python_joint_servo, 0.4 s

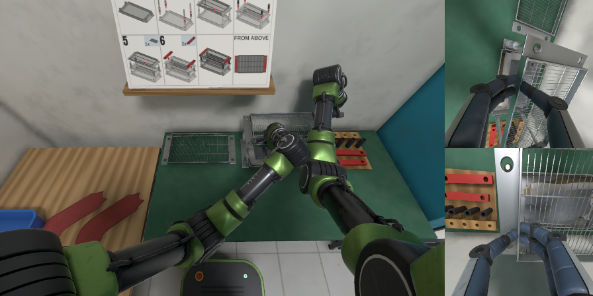R joints 12 41 73 -37 -96 -120, 683 -423 997, 0 0 -100, -13 99 0, 0, tips 0 -8 145, 12 8 146, -12 5 146. L joints -51 28 89 -51 -79 -127, 563 -175 995, 37 5 -93, 92 14 38, 0, tips 0 7 144, 12 -8 146, -12 -11 145. Torso joints 631. Base. Head 0 55. Camera 108 -3 1626, 57 0 -82, 0 -100 0
right.servo_j([0.217, 0.722, 1.271, -0.654, -1.683, -2.099])
right.gripper.move(0.000)
right.move_thumb(0.000, -0.008, 0.145)
right.move_index(0.012, 0.008, 0.146)
right.move_middle(-0.012, 0.005, 0.146)
left.servo_j([-0.898, 0.483, 1.547, -0.894, -1.377, -2.224])
left.gripper.move(0.000)
left.move_thumb(0.000, 0.007, 0.144)
left.move_index(0.012, -0.008, 0.146)
left.move_middle(-0.012, -0.011, 0.145)
torso.move(0.631)
base.move(0.000, 0.000, 0.000)
head.move(-0.001, 0.959)

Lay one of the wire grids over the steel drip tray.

right.servo_j([0.217, 0.710, 1.261, -0.652, -1.664, -2.088])
right.move_thumb(0.000, 0.013, 0.133)
right.move_index(0.012, -0.014, 0.134)
right.move_middle(-0.012, -0.007, 0.140)
left.servo_j([-0.899, 0.473, 1.532, -0.903, -1.359, -2.200])
left.move_thumb(0.000, -0.011, 0.135)
left.move_index(0.012, 0.008, 0.138)
left.move_middle(-0.012, 0.006, 0.137)
